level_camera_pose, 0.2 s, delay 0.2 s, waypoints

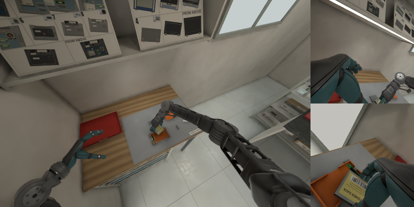R 15 779 345, -2 100 0, -75 -1 -66, 64, tips 16 6 125, 24 85 125, 6 85 125, -10 43 56. L -248 493 139, 76 54 36, 35 13 -93, 96, tips 15 12 123, 21 -106 124, 4 -106 125, -13 -107 122. Base. Camera 833, 0 80 60, 100 0 0
R504695336498600500425499434064t500500500i500500500m500500500r500500500 L438623285576554536535513407096t500500500i500500500m500500500r500500500 B500500500

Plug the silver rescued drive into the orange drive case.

R507695331499600500476500403049t503539493i499480498m500480496
